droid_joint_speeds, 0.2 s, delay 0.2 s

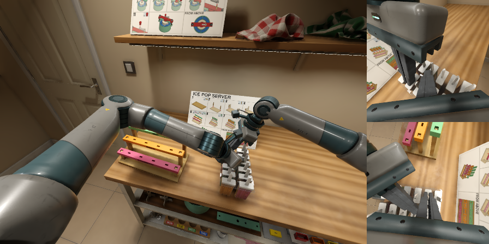R joints 78 32 -77 97 -92 82 -27, 627 -78 987, 0 31 -95, 100 0 0, 5. L joints 85 19 -101 116 -142 56 66, 591 -121 979, 47 -53 -71, -75 -66 0, 0. Torso joints 753. Base. Head 14 37. Camera 139 21 1492, 77 20 -60, 25 -97 0

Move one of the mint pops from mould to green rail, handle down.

[0.06, 0.00, 0.03, 0.02, 0.05, 0.05, 0.03, 1.00, 0.00, 0.00, 0.00, 0.01, 0.00, 0.01, 0.00, 1.00, -0.001, 0.000, 0.000, 0.00, 0.00, 0.00]
